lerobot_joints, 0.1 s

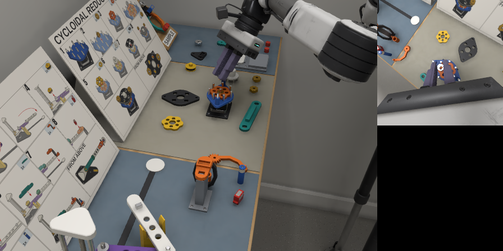R joints -79 110 78 141 99 96 -114, 608 118 126, 34 43 -84, 78 -62 0, 15. Torso joints 590. Camera 399 1013 697, 24 -74 -63, -95 -32 2
{"j1.pos": -79.3, "j2.pos": 109.7, "j3.pos": 77.8, "j4.pos": 141.0, "j5.pos": 98.6, "j6.pos": 96.2, "j7.pos": -114.4, "grip.pos": 14, "t1.pos": 590.0}

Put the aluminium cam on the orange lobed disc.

{"j1.pos": -74.2, "j2.pos": 109.9, "j3.pos": 83.1, "j4.pos": 140.2, "j5.pos": 99.2, "j6.pos": 97.8, "j7.pos": -123.7, "grip.pos": 0, "t1.pos": 590.1}
